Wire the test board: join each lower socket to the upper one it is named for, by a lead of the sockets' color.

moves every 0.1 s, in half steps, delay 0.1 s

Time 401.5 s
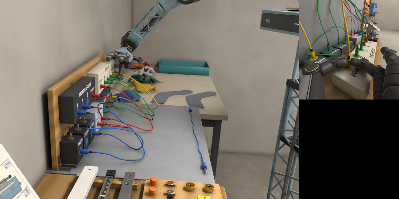C518 R462590630482546413497412453004t500484657i530594676m500511660r470594677e547488634

R500496500t500506497m500489494
Rt500499500m500499500
R500498498m500501500
hold
R502500498t500500499m500501500
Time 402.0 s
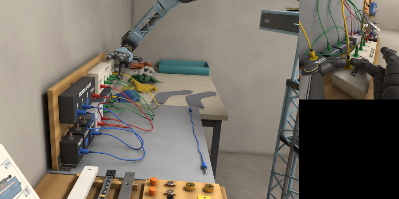C518 R462589630482546413497412453007t500482658i530594676m500512661r470594677e547487634

R514494507t500497500m500503500
R528486516t500493500i500510495m500509500r500510495
R542474521507502503500t500491500i500519489m500511499r500519490
R552466521515506503500t500495500i500520488m500507499r500523486
R554456512521506503500t500499501i500519487m500503500e490368465
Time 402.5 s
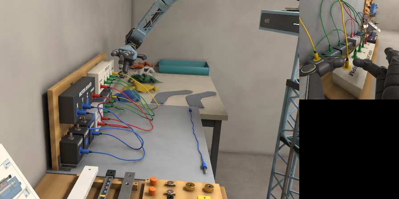C518 R469586634480549415497413451022t500476657i530607670m500521660r470608670e548479635

R554456504526506504500t500501500i500513491r500511491e480374437
R552460496528504506500i500508494r500508493e479384423
R558464485532500505500i500504497
R568466472534498505500
R575470459536494504500i500502498r500502499
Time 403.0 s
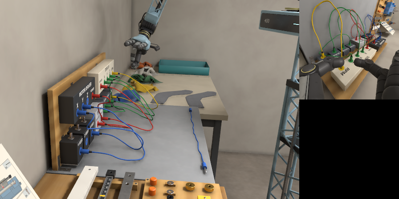C518 R484576634473566430499428431024t500476657i530623659m500522660r470623658e545446621

R581476449536490504500
R580482439536488506500
R581486432536486506500i500503498
R578492421532480507500
R572500412528476506500i500502498
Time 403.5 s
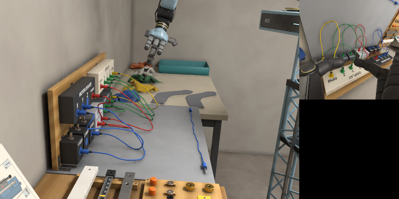C518 R505571620472583452510453412023t500476657i530623658m500522660r470625657e550416601

R563508408522474507500
R555514406518474506500
R550520405513472505500
R545524400511472504500
R543524400509472504500
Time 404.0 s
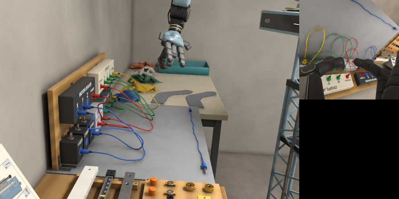C518 R521574595476589462535471411023t500476657i530625657m500522660r470625657e554405586

R543524400510472506500
R543524402508470506500
R544524402508470506500
R542526402508472506500
R540528405506472507500
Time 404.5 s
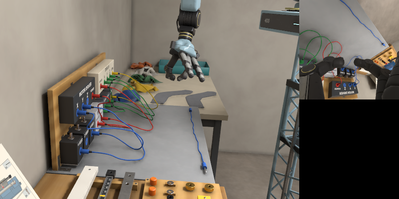C518 R532581569481591463559481421023t500476657i530625657m500522660r470625657e552405573

R538528405506472507500
R534530406504472507500
R532532407504474507500
R529534409504474507500
R527536412503474505500
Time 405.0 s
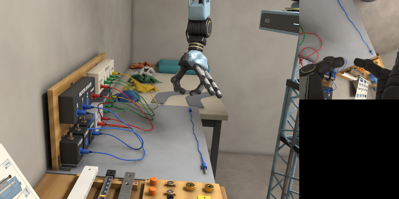C518 R542589543484592463578489438023t500476657i530625657m500522660r470625657e548411551

R523538413501474506500
R520540416501474506500
R518540418501474504500
R516540418501476504500
R515542421501476504500
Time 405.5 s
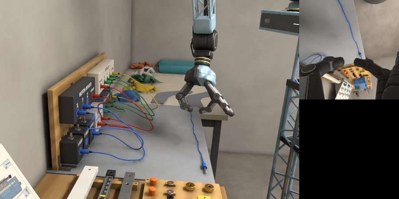C518 R547600520489592462591493459023t500476657i530625657m500522660r470625657e547422528

R515544421501476504500
R513544421498476502500
R511544422498476502500
R511544424499476504500
R510542426499478504500
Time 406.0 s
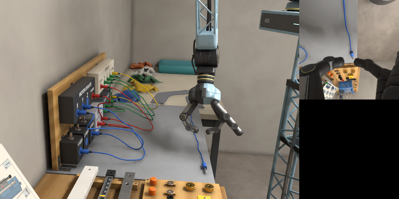C518 R551612499495591460598496480023t500476657i530625657m500522660r470625657e549433511

R510538434500480502500
R505522460500488502500
R503506487
hold
hold
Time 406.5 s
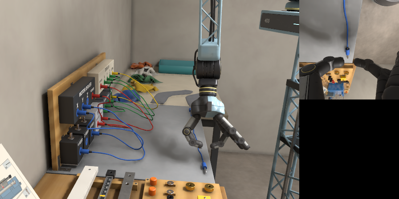C518 R553618488498591460600498492023t500476657i530625657m500522660r470625657e552441500

hold
hold
R500500500
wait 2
R498524490500494500500
R497548478500492500500
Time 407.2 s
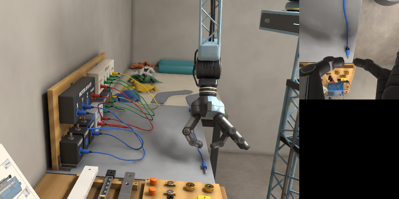C518 R552618488498591459600498491023t500476657i530625657m500522660r470625657e552441500

R497560476500492498500
R496554482500494500500
R498542492
R500532498
R500518500500500500500
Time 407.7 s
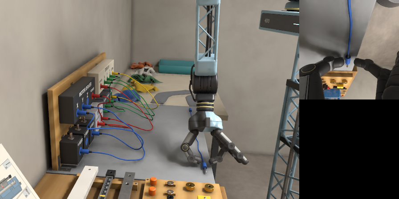C518 R552631483501591459600498498023t500476657i530625657m500522660r470625657e550454497

Rt500500501
R500506502
Rt500499502
Rt500500502m500499501
Rt500503502m500495501
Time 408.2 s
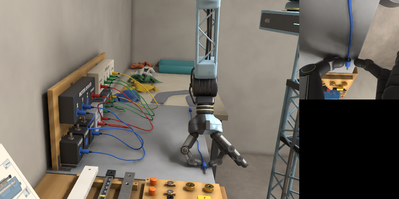C518 R552633483501591459600498498023t500476656i530625657m500522660r470625657e550455497

hold
Rt500503501m500495500
Rt500503501m500495500
Rm500495500
Rt500503501m500496500
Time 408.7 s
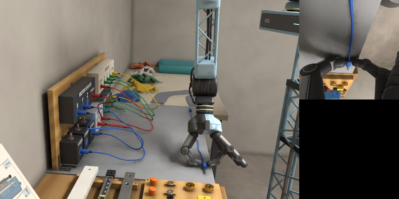C518 R551633483501591459600498498013t500480657i530625657m500516660r470625657e550455497

Rt500503501m500500501
Rt500506497i500496503m500488493r500498502
Rt500514492i500493506m500475483r500494505
Rt500520487i500493506m500466473r500492506
Ri500492506m500467475r500492506
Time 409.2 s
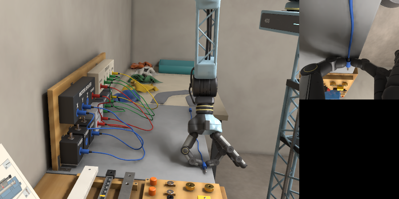C518 R551633483501591459600498498008t500482656i530620660m500513659r470621660e550455496

Rt500522487i500492506m500466474r500492506
Ri500492506m500467475r500492505
Ri500492505r500492505
Ri500492505r500492505
Ri500492505r500492505
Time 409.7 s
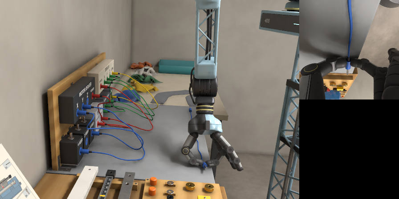C518 R551633483501591459600498498006t500483656i530608669m500512658r470608669e550455497

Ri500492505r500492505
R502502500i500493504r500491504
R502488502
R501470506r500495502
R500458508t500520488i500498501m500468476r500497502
